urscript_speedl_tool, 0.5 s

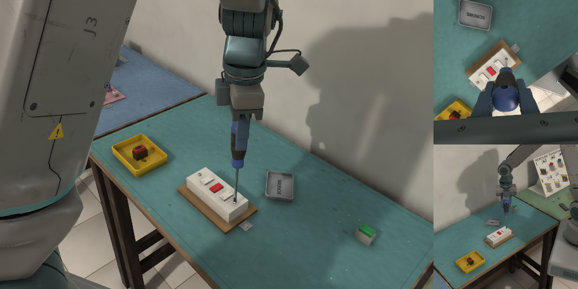R 49 371 507, 0 100 1, 11 1 -99, 31. Base. Camera 589, 1 61 79, 100 -2 0

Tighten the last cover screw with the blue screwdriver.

speedl(in_tool([0.002, 0.003, 0.001, 0.00, 0.00, 2.22]), a=5)
rq_move(205)
set_base([0.000, 0.000, 0.000])
